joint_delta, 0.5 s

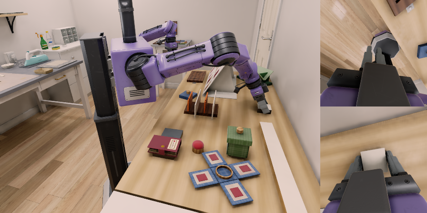R joints 112 23 45 82 -78 -67 112, 658 -215 821, 43 -27 -86, -53 -85 0, 67. L joints 143 97 56 136 -28 -136 105, 331 340 951, 0 0 -100, 18 -98 0, 13. Torso joints 658. Base. Camera -1 -947 1303, 16 87 -47, 98 -21 -5

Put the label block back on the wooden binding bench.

R557537512561526455508500 L512479537507580463560547 B500500500
